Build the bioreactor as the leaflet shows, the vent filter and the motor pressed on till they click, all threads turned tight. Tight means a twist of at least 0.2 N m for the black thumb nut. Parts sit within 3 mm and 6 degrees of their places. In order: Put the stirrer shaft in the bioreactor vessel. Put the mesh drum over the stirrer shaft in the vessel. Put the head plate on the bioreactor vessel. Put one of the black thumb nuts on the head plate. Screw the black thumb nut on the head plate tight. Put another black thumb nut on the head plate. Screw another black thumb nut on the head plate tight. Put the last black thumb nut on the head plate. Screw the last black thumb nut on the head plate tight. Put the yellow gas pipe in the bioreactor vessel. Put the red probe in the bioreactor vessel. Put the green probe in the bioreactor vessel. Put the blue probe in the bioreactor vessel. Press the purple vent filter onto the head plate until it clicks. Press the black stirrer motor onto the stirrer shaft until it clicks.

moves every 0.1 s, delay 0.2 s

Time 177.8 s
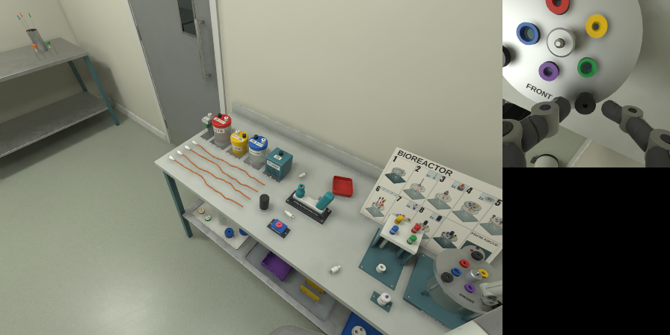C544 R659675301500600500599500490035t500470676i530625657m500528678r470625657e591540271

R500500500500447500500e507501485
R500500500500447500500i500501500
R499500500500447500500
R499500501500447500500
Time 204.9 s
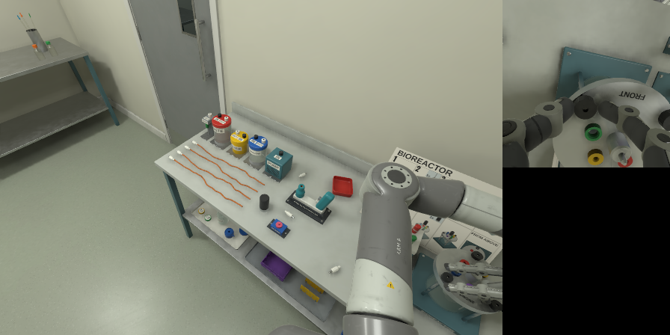C544 R659678301492600504413491549025t500475676i530625657m500523678r470625656e576610341

Rt500514495i500497503m500480492r500496503
Rt500528488i500493506m500462480r500493506
Rt500533484i500502498m500456473r500502498
hold
R500499500t500531485
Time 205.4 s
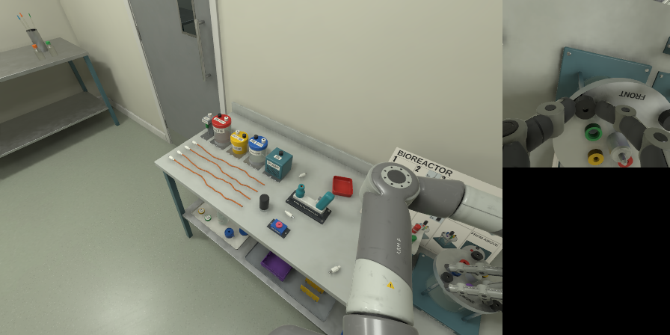C544 R659678301492600504413491549020t500476675i530622659m500520677r470622659e575610341

hold
Rm500456474
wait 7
R500498500
hold
hold
R500498500500513500500
R500498500500524500500
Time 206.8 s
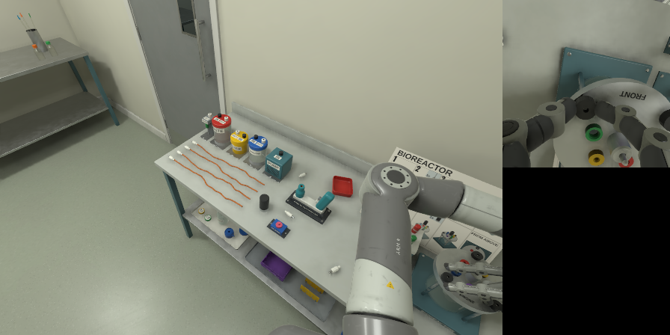C544 R659678301493600504414492550019t500477675i530626656m500519677r470626656e575611341

R500498500500517500500
R500498500501506500500
hold
hold
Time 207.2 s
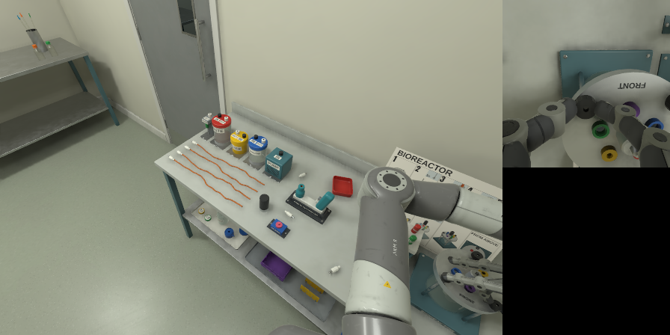C544 R659678301494600505427492568018t500478675i530626656m500519677r470626656e575615342

R499498500500514500500
R499498500500526500500e500518501
R499498500500518500500
R499498500500507500500
